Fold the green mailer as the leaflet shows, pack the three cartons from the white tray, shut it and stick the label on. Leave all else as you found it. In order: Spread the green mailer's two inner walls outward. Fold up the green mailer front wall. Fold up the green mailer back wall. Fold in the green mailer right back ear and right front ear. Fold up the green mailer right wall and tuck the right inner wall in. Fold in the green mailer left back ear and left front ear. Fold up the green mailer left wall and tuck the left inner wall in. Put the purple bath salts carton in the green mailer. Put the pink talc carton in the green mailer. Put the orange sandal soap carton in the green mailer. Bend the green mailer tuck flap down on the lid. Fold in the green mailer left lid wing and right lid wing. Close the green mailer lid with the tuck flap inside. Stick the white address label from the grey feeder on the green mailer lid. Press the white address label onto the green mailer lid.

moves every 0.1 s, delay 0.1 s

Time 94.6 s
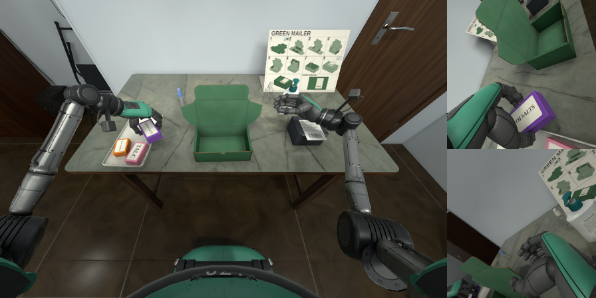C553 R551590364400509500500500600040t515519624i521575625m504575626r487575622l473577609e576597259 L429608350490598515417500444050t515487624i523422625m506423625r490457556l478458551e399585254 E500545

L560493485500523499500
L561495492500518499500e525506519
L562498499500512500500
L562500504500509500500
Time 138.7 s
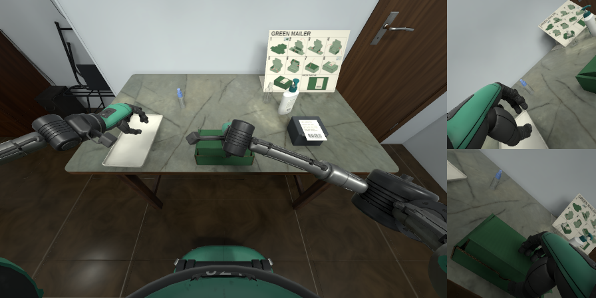C553 R503609331500599510499490599061t515510625i521585626m504587625r487582622l473584609e583581274 L425598345514591540471542414026t515474624i524432626m506433625r490460566l479461559e372547233 E500545

R500506492494500500500i500505499m500504500
R500508492495500500500i500499501l500502499
R500509492496500500500i500496501m500497501
R500509491m500494501
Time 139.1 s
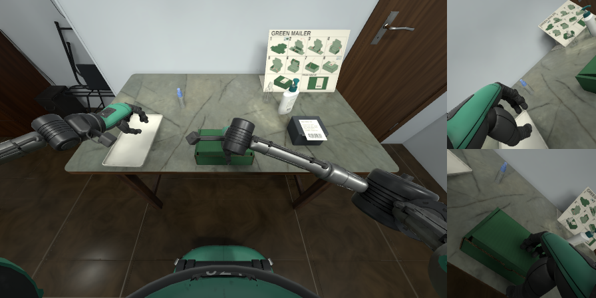C553 R503611327500600502499498600076t515504625i521593625m504598624r487590621l473590609e583581274 L425598345514591540471542414026t515474624i524432626m506433625r490460566l479461559e372547232 E500545

R500509494i500496500m500493501l499503499
R500509497i500497500m500493501
Ri500499500m500493501
R500504499m500493501
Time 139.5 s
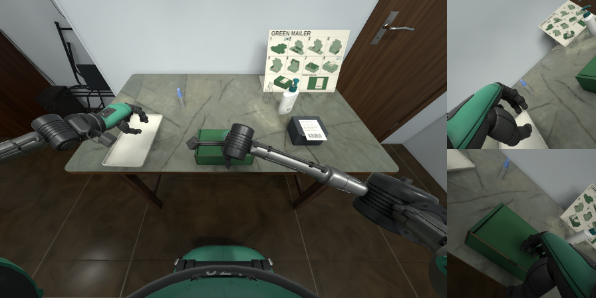C553 R503614325500600501499499600072t515504625i521589625m504595625r487590621l473589609e583582273 L425598345514591540471542414026t515474624i524432626m506433625r490460566l479461559e372547233 E500545

hold
Rm500492500
hold
Rm500492500
R500502499t500502500i500498500m500495501r501497500l500498500
R500490499t500507500i500492500m500492501r501491500l500493500
